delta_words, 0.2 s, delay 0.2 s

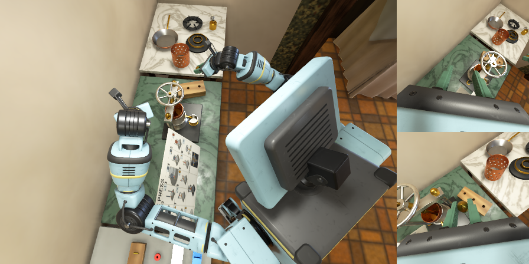R -4 712 625, -61 71 35, 50 1 86, 22. L -235 591 329, -27 74 61, 92 1 40, 46. Base. Camera 1801, 0 93 37, 100 0 0

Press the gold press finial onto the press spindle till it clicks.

R left 60 up 36 near 61 tipaway 0 close 22 L right 0
